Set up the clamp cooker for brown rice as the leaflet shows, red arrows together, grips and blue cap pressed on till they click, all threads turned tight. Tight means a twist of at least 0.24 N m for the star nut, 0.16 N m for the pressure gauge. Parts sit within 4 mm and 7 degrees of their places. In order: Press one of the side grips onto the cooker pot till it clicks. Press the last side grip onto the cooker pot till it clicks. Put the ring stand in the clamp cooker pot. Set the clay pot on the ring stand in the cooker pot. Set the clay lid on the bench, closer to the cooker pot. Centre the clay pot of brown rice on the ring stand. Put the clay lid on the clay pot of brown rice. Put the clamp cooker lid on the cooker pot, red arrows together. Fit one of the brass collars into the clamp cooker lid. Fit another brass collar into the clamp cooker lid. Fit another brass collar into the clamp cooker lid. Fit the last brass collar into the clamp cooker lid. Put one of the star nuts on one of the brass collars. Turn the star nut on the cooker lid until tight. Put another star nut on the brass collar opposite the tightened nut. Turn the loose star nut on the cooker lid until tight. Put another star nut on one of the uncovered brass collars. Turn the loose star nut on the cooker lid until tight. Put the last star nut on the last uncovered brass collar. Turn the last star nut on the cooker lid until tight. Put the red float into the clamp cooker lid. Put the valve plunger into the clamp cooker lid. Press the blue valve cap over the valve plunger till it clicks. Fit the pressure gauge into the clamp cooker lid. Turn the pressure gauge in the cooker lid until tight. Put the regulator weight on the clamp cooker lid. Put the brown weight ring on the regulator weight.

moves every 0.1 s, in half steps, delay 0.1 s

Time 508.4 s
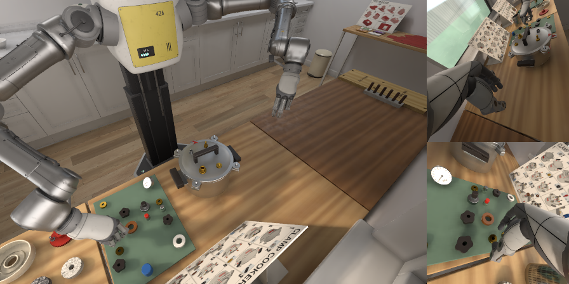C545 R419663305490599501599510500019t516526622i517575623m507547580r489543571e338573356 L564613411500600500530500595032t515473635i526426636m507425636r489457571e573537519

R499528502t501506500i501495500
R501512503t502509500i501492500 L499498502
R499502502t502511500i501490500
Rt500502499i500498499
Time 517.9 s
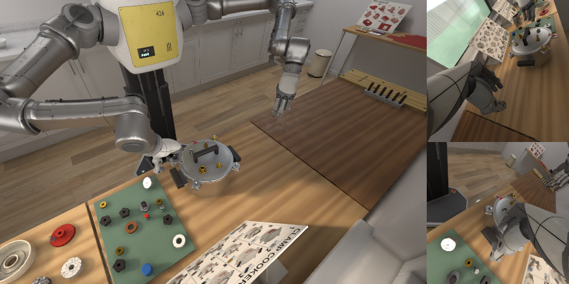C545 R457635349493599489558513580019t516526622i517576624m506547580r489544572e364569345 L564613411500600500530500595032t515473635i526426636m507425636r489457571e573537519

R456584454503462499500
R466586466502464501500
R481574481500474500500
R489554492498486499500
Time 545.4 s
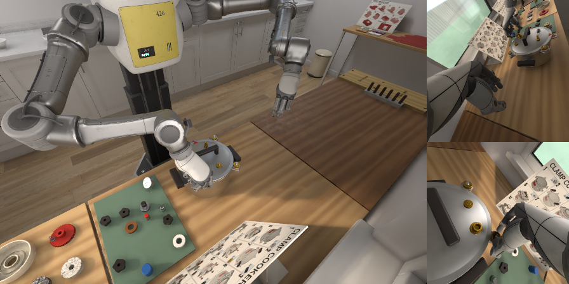C545 R485637341482598511584521450010t517532623i518569624m507549568r489546560e383582346 L564613411500600500530500595032t515473635i526426636m507425636r489457571e573537519

Ri499505499m500499506r500499506
Rt500497499m500500506r500499506
Rm500500506r500499506
Rm500499506
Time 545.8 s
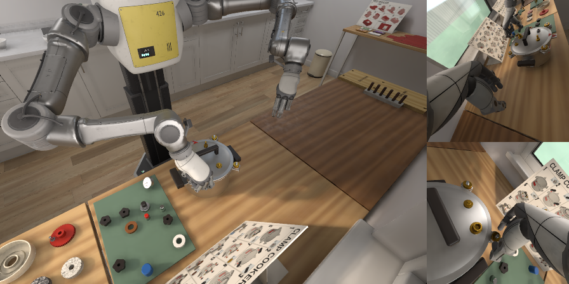C545 R485637341482598511584521450019t516526622i517575623m507548574r489545567e383582346 L564613411500600500530500595032t515473635i526426636m507425636r489457571e573537519

Rr500499503
Rt500501500
hold
Rr500500501
hold
Rt500499501i500502502m500500501
Rt498493506i500510508m499501512
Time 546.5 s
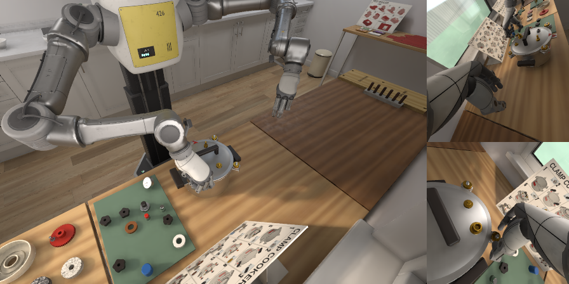C545 R485637341482598511584521450018t516527622i517575623m507547580r489544571e383582346 L564613411500600500530500595032t515473635i526426636m507425636r489457571e573537519

Rt496481511i503523512m498510534
Rt494470510i503531509m499540550
Rt495472505i505525503m500556542
Ri506513499m502548520
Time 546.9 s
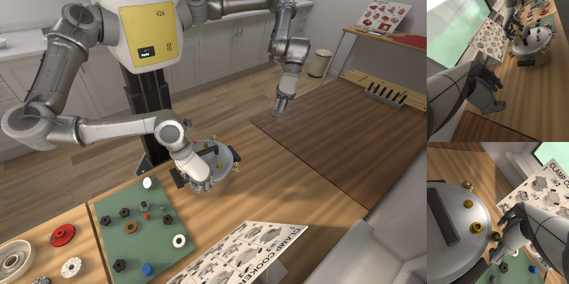C545 R485637341482598511584521450052t512509633i519599636m505557615r489544572e383582346 L564613411500600500530500595032t515473635i526426636m507425636r489457571e573537519

R497500501i505505499m502528503
Rt500497499i503502500m501515500
hold
hold
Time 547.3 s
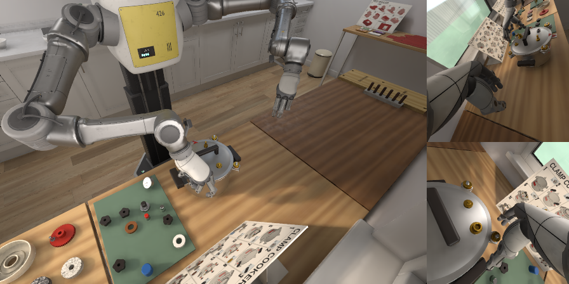C545 R485638341482598511584521450104t509491633i525613635m507610635r489544572e383582346 L564614411500600500530500595032t515473635i526426636m507425636r489457571e573537519

R494476499498496499500t500499500e498480492
R489454494499490497500t501504501i500499500m500498500
R478438486498478495500t501508501i500496500m500495500
R467440478498468492500t502511501i500493500m500492500
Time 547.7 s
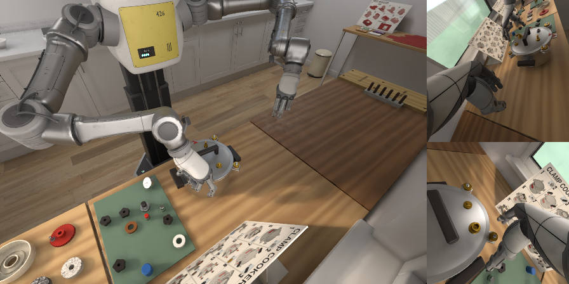C545 R484632340483598509587519454102t509492634i525609636m507612636r489544572e379576344 L564614411500600500530500595032t515473635i526426636m507425636r489457571e573537519

R452462467497462489500t502510500i501494499m500490500
R442494460497460489500t502509500m500489500
R436524455498460490500t502509500i500495499m500489500
R439544454500460491500t502510500i500493500m500489500
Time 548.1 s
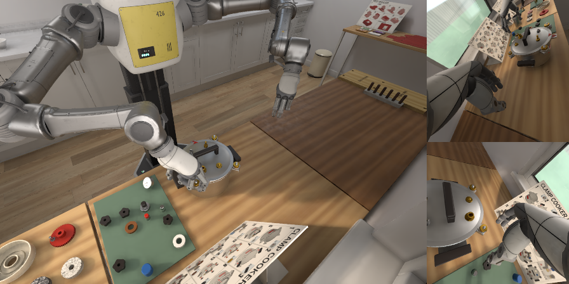C545 R474627332488599502597512480078t511505634i526601636m507599636r489544572e366570345 L564613411500600499530501595032t515473635i526426636m507425636r489457571e573537519

R443562458501460489500t502510500i500490500m500489500
R453572466499462488500t502509500i500489500m500489500
R460578472501462489500t501508500i500489500m500493500
R468578479500464491500t500502500i500490500m500495500
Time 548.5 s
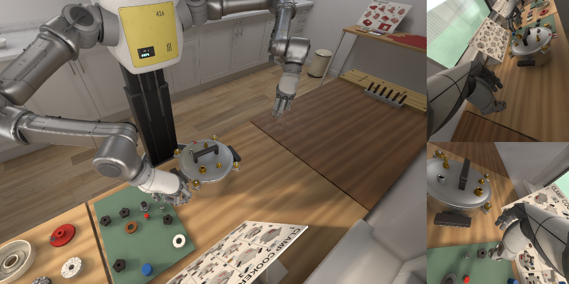C545 R464640324495600500600505508054t513517634i526589636m507585636r489544572e359572347 L564613411500600500530500595032t515473635i526426636m507425636r489457571e573537519

R478566486501474494500t500502500i500495500m500496500
R486550492500484496500t500499500i500499500m500499500
R492526498t500507499i500497499m500496499r500500499
Rt500501500i500498500m500499500r501500500
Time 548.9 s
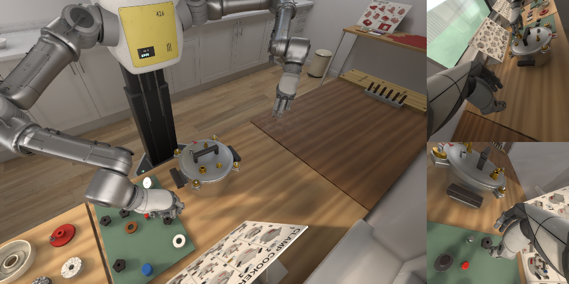C545 R460652321500600500597500524046t513519634i526582636m507581636r489544572e360577348 L564613411500600500530500595032t515473635i526426636m507425636r489457571e573537519

Rt500502500i500498500m500498500
R499498502t500499500m500501500
R499502502
R499518502500502500500r499500500
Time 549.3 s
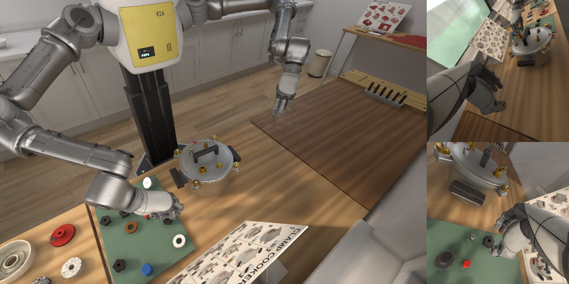C545 R460653321500600500597500525042t514522634i526580635m507580635r490544571e360578348 L564613411500600500530500595032t515473635i526426636m507425636r489457571e573537519

R499536502500506500500
R499546502
R499544502t500501500i500498500m500498500e516520504
R499528502t501504500i500495500m500495500
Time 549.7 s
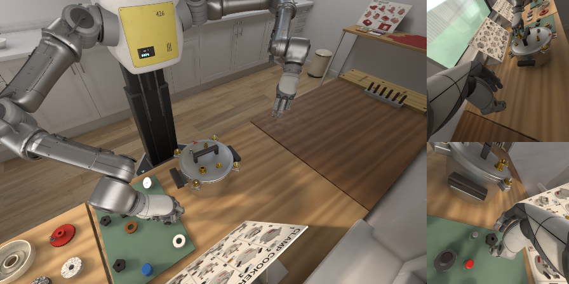C545 R460661321500600500598500522042t514521634i526580635m507581635r489543571e362582349 L564613411500600500530500595032t515473635i526426636m507425636r489457571e573537519

R499512502t501508500i500491500m500492500
Rt502510500i500490500m500490500
Rt501509500i500495500m500495500
Rt500499500i500499500m500499500
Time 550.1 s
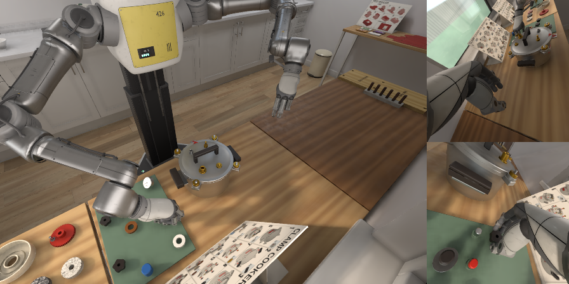C545 R460664321500600500598500522028t515528634i526571636m507573636r489543571e362583349 L564613411500600500530500595032t515473635i526426636m507425636r489457571e573537519

Rt500509498i499495498m500496498r500500498
R499496502t501518494i498490497m499491496r500500497
R501480503t502525492i498488496m499488495r500500497
R504458509500496500500t502524492r500500497
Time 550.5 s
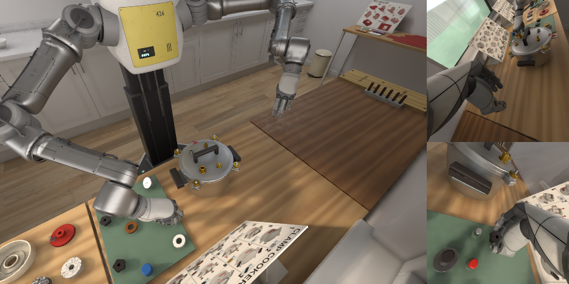C545 R460664321500600500598500522026t515529634i525570635m507572635r489544569e362582349 L564613411500600500530500595032t515473635i526426636m507425636r489457571e573537519

R511434526500486500500t502524492i498486496m500488496r500500497
R520420543500476500500t502524493r500500497
R526412553500470500500t502524493r500501497
R531410557500468500500t502524492r500501497
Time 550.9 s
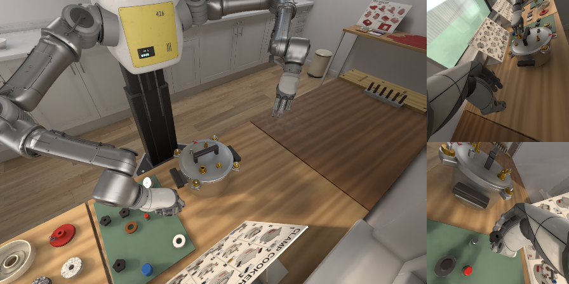C545 R463650327500600500594500533025t515529634i525570635m507572635r489544566e362576347 L564613411500600500530500595032t515473635i526426636m507425636r489457571e573537519

R532412563502466501500t502524492r500501497
R534416568502464501500t502525492r500501497
R535420571502464501500t502524492e545466483
R538424574502466501500t502524492r500501498
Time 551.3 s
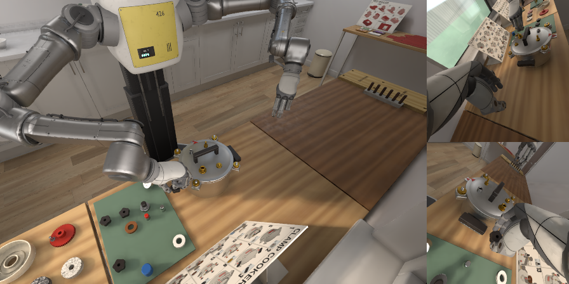C545 R470633340500600499583500555025t515529634i525570635m507572635r489545562e368569344 L564613411500600500530500595032t515473635i526426636m507425636r489457571e573537519

R542432579502466501500t501524492r500501499
R544442584503464499500t501524492r500501499
R546456588503464499500t501524492
R548470593500464500500t501524492
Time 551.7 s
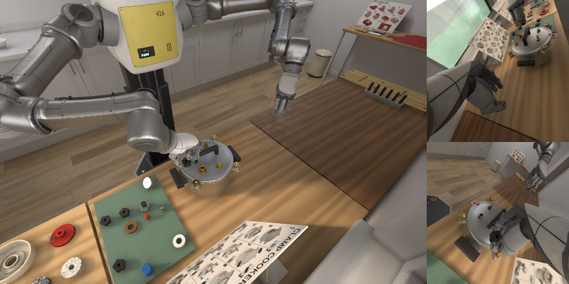C545 R479620356500600500567500574025t515529634i525570635m507572635r489546560e379566342 L564613411500600500530500595032t515473635i526426636m507425636r489457571e573537519

R550486597500466500500t501524492
R549498599500466500500t501524492
R548510598502466501500t501524492e591516512
R549516596503466499500t501524492e593516518
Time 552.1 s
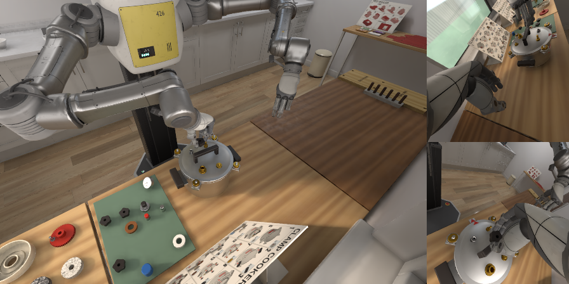C545 R490618376500600499547501588025t515529634i525570635m507572635r489546560e397568343 L564614411500600500530500595032t515473635i526426636m507425636r489457571e573537519

R546520592501468498500t501524492
R542522583500470500500t501524492
R529524561500478500500t501524492
R515524535501488498500t501524492
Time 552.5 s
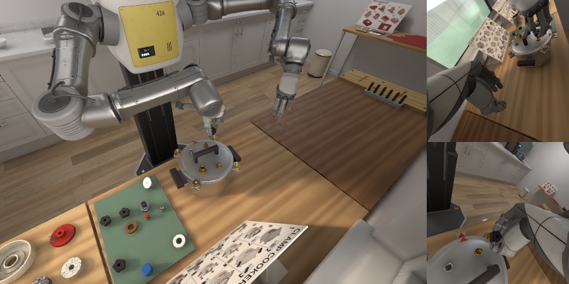C545 R500623394499600500525500597025t515529634i525570635m507572635r489546560e414572347 L564614411500600500530500595032t515473635i526426636m507425636r489457571e573536519

R501516514501496498500t501524492
Rt501524492
Rt501524492
Rt500524492
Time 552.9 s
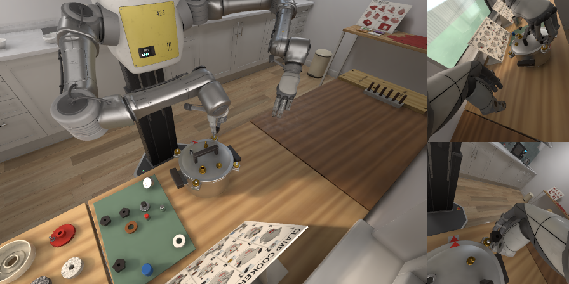C545 R501626397500600500522500597025t515529634i525570635m507572635r489546560e415573348 L564613411500600500530500595032t515473635i526426636m507425636r489457571e573536519

Rt500524492
R496506500t500524492
R494512499t500524492
R495518497t500524492
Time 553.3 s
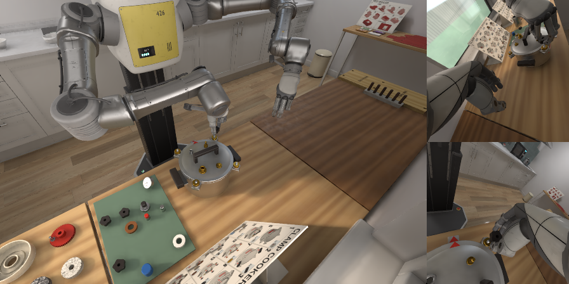C545 R501627397500600500522500597025t515529634i525570635m507572635r489546560e414574348 L564614411500600499530501595032t515473635i526426636m507425636r489457571e573536519

R496518498t500524492
R497520501t500524492
R497518501t500524492
Rt500524492
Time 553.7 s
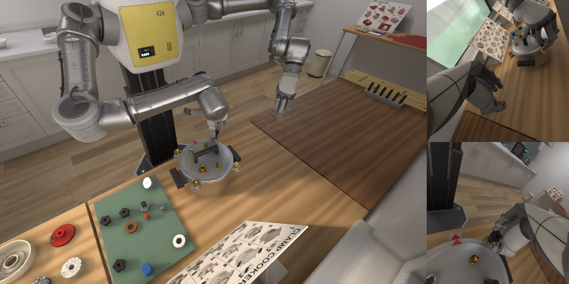C545 R501630396500600500522500597025t515529634i525570635m507572635r489546560e414576349 L564613411500600500530500595032t515473635i526426636m507425636r489457571e573536519

R497502501t500524492i498487496
Rt500524492
Rt500524492
R498502499500508500500t500526492i498486496
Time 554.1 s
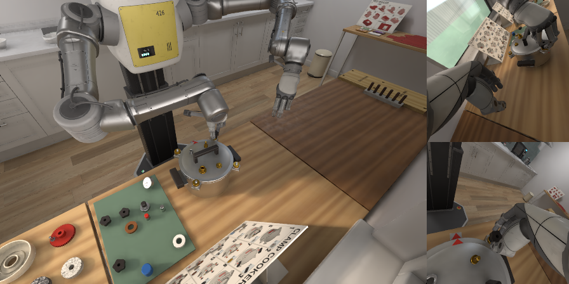C545 R501632397500600500522500597025t515529634i526570635m507571635r489546560e414577349 L564613411500600500530501595032t515473635i526426636m507425636r489457571e573536519

R498502499498546499500t500527491m500488495
R496502498498590499500t500527491m500487495
R496502498498612499500t500526491
R496502498501616498500t500526491i497485495
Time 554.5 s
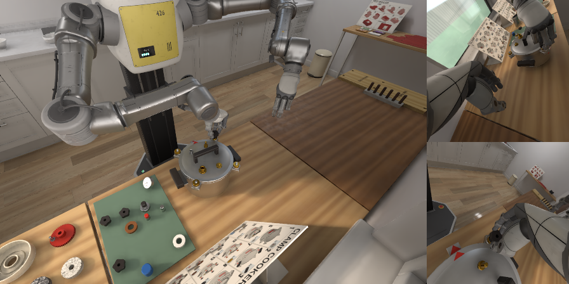C545 R501632397499600499568501573025t515530634i526570636m507571635r489546560e403580348 L564613412500600499530501595032t515473635i526426636m507425636r489457571e573537519

R496502500501616498500t500526491e453594534
R497502501499618497500t500526491
R498502499499620497500t500526491
R498502499498620499500t500527491
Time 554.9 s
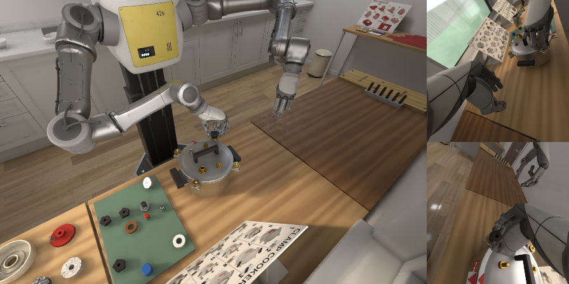C545 R501632397499600501600501510025t515529634i526570635m507571635r489546560e398595353 L564614411500600499530501595032t515473635i526426636m507425636r489457571e573537519

R498502499498618499500t500527491
R496502498497614501500t500527491
R496502498497588501500t500527491
R496502500497560501500t500527491m499488496
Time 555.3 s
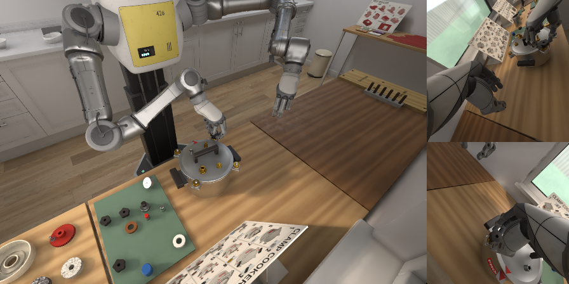C545 R501632397500600501572501431025t515529634i526570635m507571635r489546560e410615373 L564614412500600499530501595032t515473635i526426636m507425636r489457571e573537519

R496502500497544501500t500527491e540508528
R499500502497540501500t500527491e544464485
R499500502499540502500t500527491e558384420
R498500499499538502500t500519494i498490497m500491497e563354407
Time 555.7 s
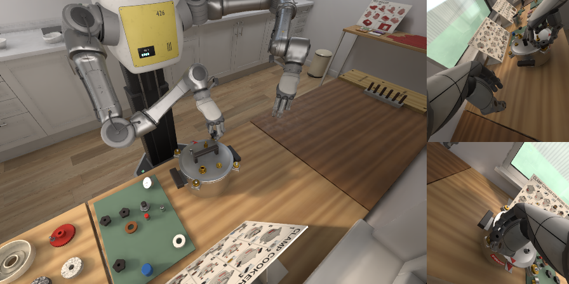C545 R501632397501600500549500413025t515530634i526570635m507571635r489546560e419607369 L564613411500600500530500595032t515473635i526426636m507425636r489457571e573537519

R496500498499530502500t500506499i500497499m500497499e550388440
R496500498501520503500t500499500i500501500m500501500e530434473
R496500498502510501500
Ri500501500m500501500
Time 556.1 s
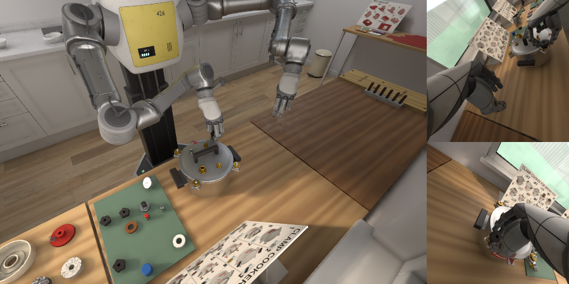C545 R501632397500600500534500406028t515527634i526571635m507572635r489546560e427591361 L564613411500600499530501595032t515473635i526426636m507425636r489457571e573537519

Rt500500499i500501500m500501500
R496498500t500498500i500504500m500504500
Rt499495500i500508500m500506500r500499504
R497498501t499495500i500507500r500497507
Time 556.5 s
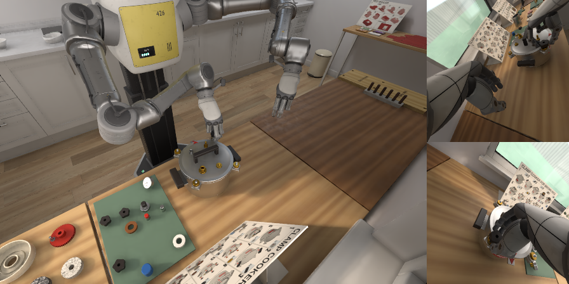C545 R501632396500600500534500406034t514525634i526575635m507576635r489546561e426591361 L564614411500600500530500595032t515473635i526426636m507425636r489457571e573537519

Rt500497500r500497507
R497498501500490500500i499501500m500501500r500499506e499476486
R497498501500452500500t500501500r500500504e480430453
R498498499500414500500r500500503
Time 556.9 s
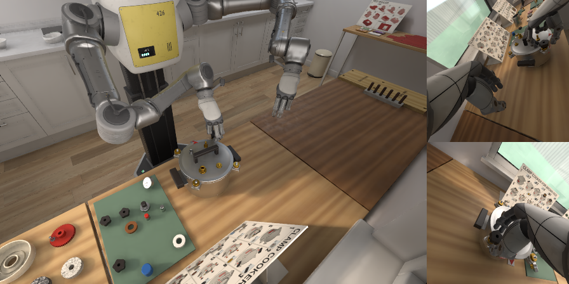C545 R501632397500600500547500412041t514522634i526579635m507579635r489544569e425585357 L564614411500600499530501595032t515473635i526426636m507425636r489457571e573537519

R496498498501394498500e425416433
R494496499503388499500r500500501
R495496502503388499500
R496496503503388499500e437426464
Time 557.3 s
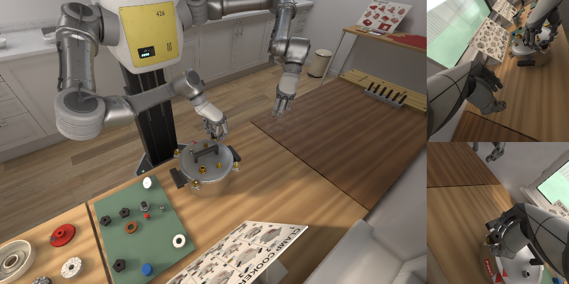C545 R500632397499600499595501469040t514522634i525579635m507579635r489544571e411569346 L564613411500600500530500595032t515473635i526426636m507425636r489457571e573537519

R497498501503390499500e467404473
R498496499504394497500
R498496499505412498500
R498494499505432498500e553376515
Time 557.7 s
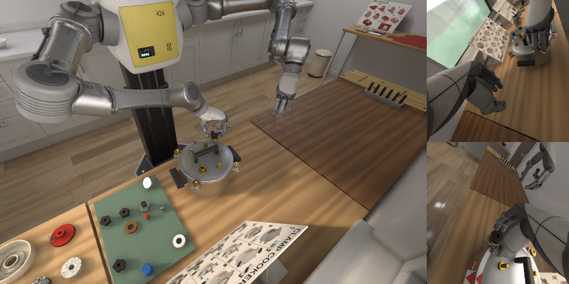C545 R500632397499600499591501541040t514522634i525579635m507579635r489544571e409548342 L564614411500600500530500595032t515473635i526426636m507425636r489457571e573537519

R498496504504440500500 Le501500489
R498498508503444499500
R502496501501452498500e671312634 L497496501500500500500
R502496492498460499500
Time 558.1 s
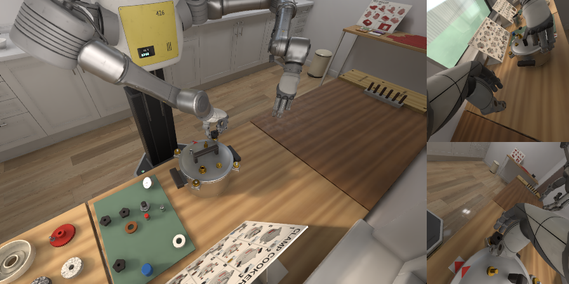C545 R501633398501600501568499573041t514522634i525579635m507579635r489544571e432516355 L564614411500600500530500595032t515473635i526426636m507425636r489457571e573536519

R499492493497460501500e612422614
R494496499499458502500e559484556
R492500498499452502500e528518515
R494502499500434500500e527538505
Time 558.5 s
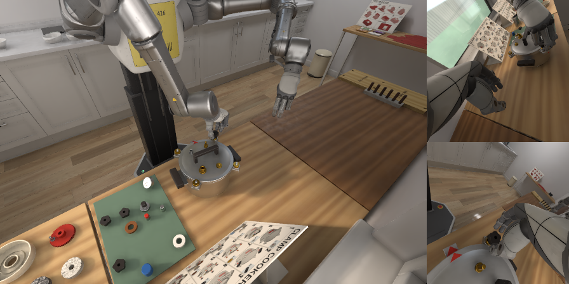C545 R501631397501600500542500591040t514522634i525579635m507579635r489544571e446508369 L564614411500600500530500595032t515473635i526426636m507425636r489457571e573536519

R496502500502416501500e539544516
R496502503501402503500e547554523
R498500504499394502500e540564514
R497500501499390502500e536578508
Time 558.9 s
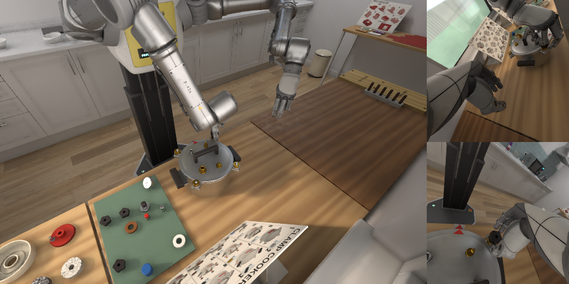C545 R501632397501600500477500597040t514522634i525579635m507579635r489544571e453517372 L564614411500600500530500595032t515473635i526426636m507425636r489457571e573536519

R496502498499390502500i500499500m500499500e534582509
R496502500499390502500t501504500i500496500m500495500e530580511
R497500501499394502500t501507500i500492500m500492500e526572514
R501498503499428502500t502510500i500490500m500495500e520552513
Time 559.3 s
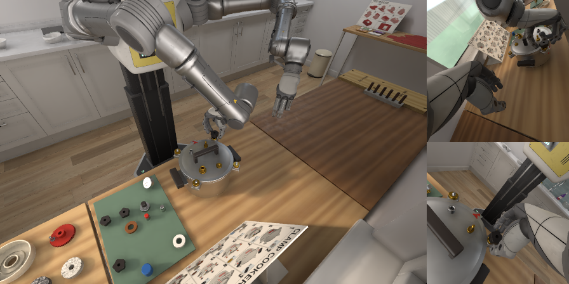C545 R500632396500600501415500552033t514525634i525575635m507574635r489544571e458530373 L564614411500600500530500595032t515473635i526426636m507425636r489457571e573536519

Rt500498500i500495500m500495500e507532504
R498498504498530499500t500501500i500499500m500498500e482528474
R497498501498582499500t501511497i499494498m500493498r500500498
R498500499501610498500t502523493i498489496m500489495r500500497
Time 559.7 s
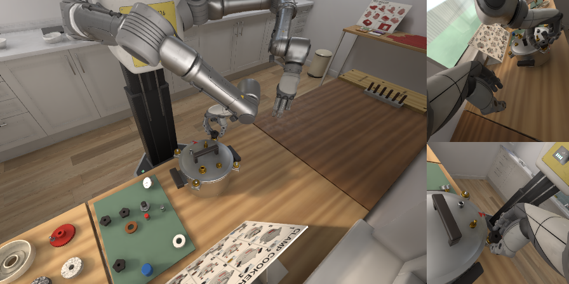C545 R501631397500600499422501563028t515527634i526572636m507571636r489544571e454535368 L564613411500600500530500595032t515473635i526426636m507425636r489457571e573536519

R498498499503618499500t503528491i498486495m499488494r500500497
R498498499503618499500t502526492i498487496r500500497
R497496501501618498500t502526492i498486496m499488495r500500497
R497496501502618496500t502526492r500500497
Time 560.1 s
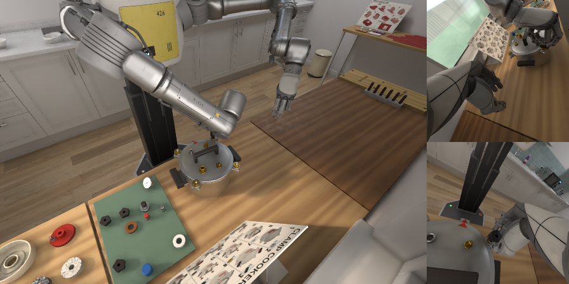C545 R501632396499600499494501600025t515529634i525571635m506569634r489544567e437534355 L564614411500600500530500595032t515473635i526426636m507425636r489457571e573536519

R497496501502618496500t502527491r500501497
R497496501502620496500t502527491r500501497
R499496502502618496500t502527491r500501497
R498496504502618496500t502527491r500501497
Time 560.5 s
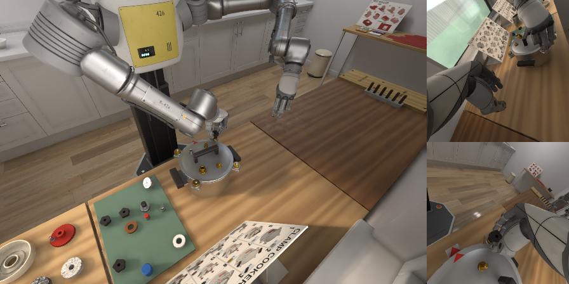C545 R501632396499600499563501578025t515529634i525571635m506569634r489545563e426529350 L564614411500600500530500595032t515473635i526426636m507425636r489457571e573536519

R500496504502618496500t502527491m500489496e512456516
R500496504501618498500t502527491r500501498
R498496504500618500500t502529490r500501499
R498496504498618499500t502529490e554510526
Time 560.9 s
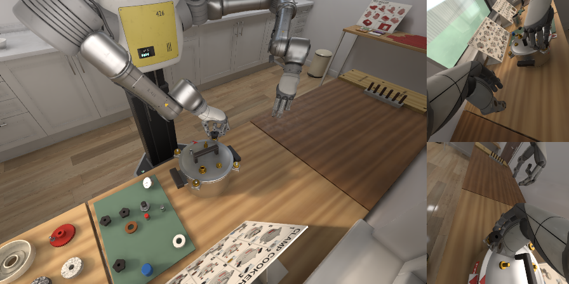C545 R501632396499600502600501495025t515528634i525569635m506568635r489546560e430519354 L564613411500600500530500595032t515473635i526426636m507425636r489457571e573536519

R498496504496618498500t502528490
R498496504496616500500t501528490e575524542
R498496504497614501500t501524493i499489497m500491497e568542538
R497496505497584501500t500510498i499496499m500496499
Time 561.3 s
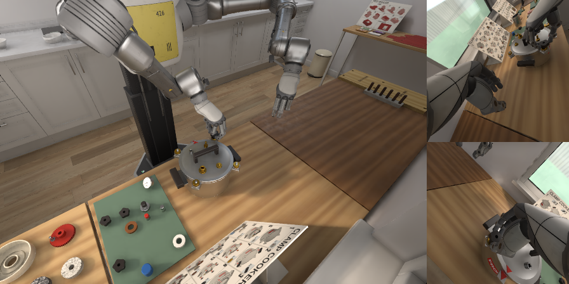C545 R501632396500600501563501423025t515528634i525570635m506569635r489546560e443525360 L564614411500600500530500595032t515473635i526426636m507425636r489457571e573536519

R498496504497546501500t500499500i499500500m500500499
R498496504497518501500i499500500m500500499
Rt500499500i500500499
Ri500500499m500500499
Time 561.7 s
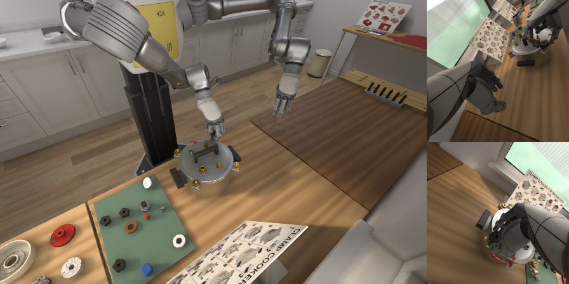C545 R501632397500600500546500411029t515526634i525572635m505571635r489546560e446528362 L564614411500600500530500595032t515473635i526426636m507425636r489457571e573536519

Rt500498500i500502500m500501500
Rt499495500i500506500m500506500r500499502
Rt499496500i500508500m501508500r500499506
Ri500505500m501508500r500499507
